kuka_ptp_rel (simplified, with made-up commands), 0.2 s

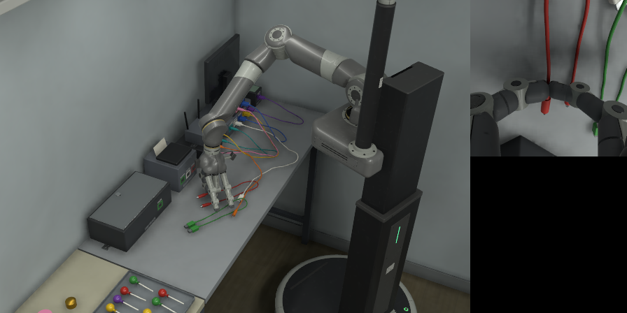R joints 1 81 56 102 -97 55 -86, 419 393 25, -9 14 -99, -96 24 12, 0, tips 0 -11 159, 30 120 161, 0 8 162, -30 120 161. Torso joints 897. Base. Camera -971 1521 1523, 60 -54 -60, -66 -75 1

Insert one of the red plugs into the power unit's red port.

PTP_REL {A1 0.01, A2 -0.04, A3 0.02, A4 0.05, A5 0.02, A6 0.02, A7 0.02}
SET_index({index_x 0.0, index_y -4.5, index_z 3.4})
SET_ring({ring_x 0.0, ring_y -4.8, ring_z 3.2})
